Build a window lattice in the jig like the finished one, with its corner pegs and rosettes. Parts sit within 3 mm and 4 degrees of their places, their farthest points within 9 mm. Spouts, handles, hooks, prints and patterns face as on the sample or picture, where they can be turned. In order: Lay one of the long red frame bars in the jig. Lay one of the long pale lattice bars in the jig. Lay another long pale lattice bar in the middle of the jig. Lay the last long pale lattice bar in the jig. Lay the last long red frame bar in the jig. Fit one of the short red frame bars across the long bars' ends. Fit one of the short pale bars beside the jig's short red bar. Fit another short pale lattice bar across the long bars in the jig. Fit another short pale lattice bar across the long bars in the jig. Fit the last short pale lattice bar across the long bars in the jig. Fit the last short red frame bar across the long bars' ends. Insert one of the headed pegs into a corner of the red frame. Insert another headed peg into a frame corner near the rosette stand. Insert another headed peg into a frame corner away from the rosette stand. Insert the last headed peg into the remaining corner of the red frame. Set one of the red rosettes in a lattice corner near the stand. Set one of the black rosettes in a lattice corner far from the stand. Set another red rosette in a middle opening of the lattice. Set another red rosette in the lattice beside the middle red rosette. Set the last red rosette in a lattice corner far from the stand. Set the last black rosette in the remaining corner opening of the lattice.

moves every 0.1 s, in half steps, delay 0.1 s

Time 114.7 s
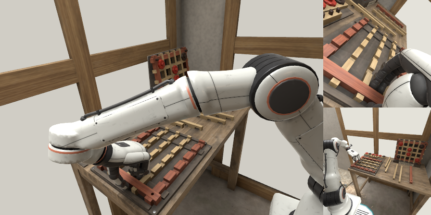C526 R466624360504600503562495578031t521540676i533592678m509593677r486561579l467560572e547534325

R502496501r499500500l501500500
R502480501m500500501
R500466500m500499501
R490468501497500505500i500501500r500499502l501498503
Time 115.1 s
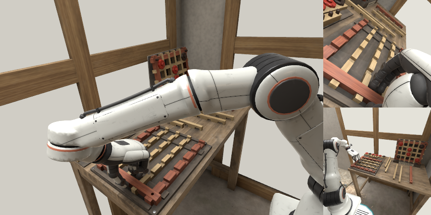C526 R466620360503600503562495578031t521540676i533592678m509593678r486561579l468560572e548533325

R477480502493500507500t501499500m499500500r500496505l501499503
R469492504489498510500m500501500r500497509l502497508
R465500503488498511500r500499505l501499504
R472506503489498510500r500500503l501498507
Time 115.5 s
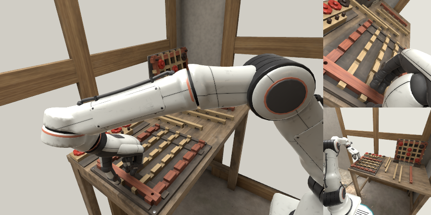C526 R458619360496600496562506578032t521539676i533593678m509593678r486558587l469557578e546535326

R482512503493498507500r500500503l501499506
R493514500
R500516500t500500501r500500503
R501522498r500500503
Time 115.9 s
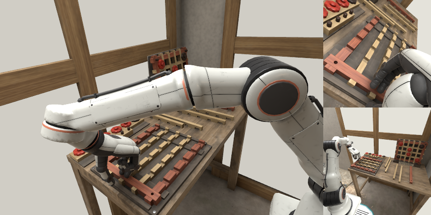C526 R456620360494600494561508579032t521539676i533592677m509593678r486558590l470556584e545535327

R502528497i501502500r500500503
R502528497i501503501
Rm500502501
Ri502504503m500503502
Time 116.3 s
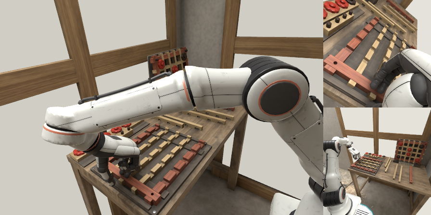C526 R456621361494600495561507579031t521539677i533591676m509592677r486558593l470556584e545535327

R500526496i502505503r500499501
R500522496i502506503m500504503
R499506497m500504502
R503486502t500503499i501501501m500499501
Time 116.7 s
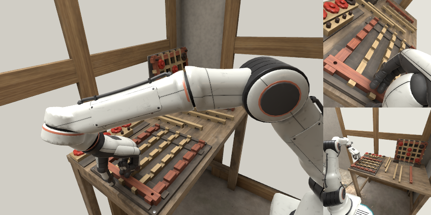C526 R456620360494600495561508579033t521539677i534594679m509595679r486557594l470556584e545536327

R523472524t500505499i500499499m500498499r500500499
R543462549t501510498i499494498m500494498r500501497l500500498
R558472568500500500500t501513497i499493498m500494497r500500496l501500496
R565490577t500499500i499500500m500499500r500500501l500500501
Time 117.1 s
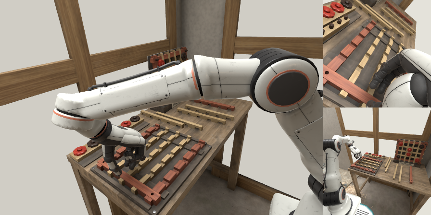C526 R466614371494600494561508579016t522551674i533588677m509588676r486557591l470556582e553530330

R569498582501500498500t500501500i500499500m500498500r500500499l501500500
R570498583t499492502i500502501m500502502r500500503l500500503
R570498583504500498500
R569498582
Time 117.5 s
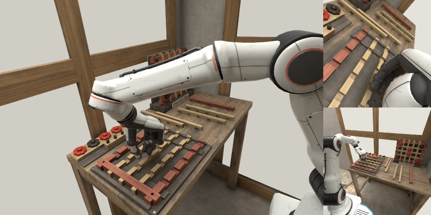C526 R481615389495600494561508579024t521544676i533590678m509590678r486557594l470556585e563524334

R569498582504500498500m500501500
R570498583
R569498582504500498500
R569498582
